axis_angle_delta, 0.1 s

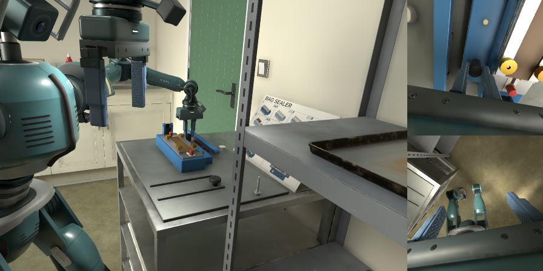R 379 -173 383, 0 0 -100, 0 -100 0, 110. L 285 622 86, 0 0 -100, -80 -61 0, 23. Base. Camera 577 -549 481, -18 93 -31, 98 21 5

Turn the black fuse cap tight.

left position: -0.1 0.0 -0.1; rotation: -0.01 0.01 -1.00 28.0; gripper: 1.5
base: 0.0 0.0 0.0
